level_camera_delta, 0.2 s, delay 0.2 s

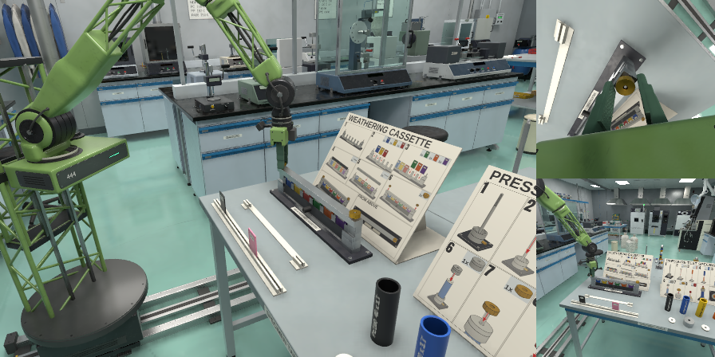R 32 414 1051, 0 100 0, 29 0 96, 36. Base. Camera 519, -2 40 92, 100 4 0

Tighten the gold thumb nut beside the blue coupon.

R500500500500426500500 B500500500
